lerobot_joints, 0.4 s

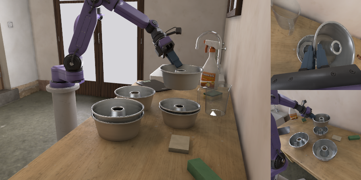R joints 31 -50 18 103 -53 40 -147, 584 -24 236, 61 -34 -72, 19 -82 54, 11. Camera 665 -998 417, -26 92 -29, 96 27 0
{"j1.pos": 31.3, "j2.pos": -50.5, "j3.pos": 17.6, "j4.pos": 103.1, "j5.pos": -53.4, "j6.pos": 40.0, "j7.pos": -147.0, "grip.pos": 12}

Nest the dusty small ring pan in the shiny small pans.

{"j1.pos": 31.9, "j2.pos": -52.4, "j3.pos": 23.0, "j4.pos": 107.2, "j5.pos": -64.8, "j6.pos": 34.5, "j7.pos": -134.1, "grip.pos": 8}
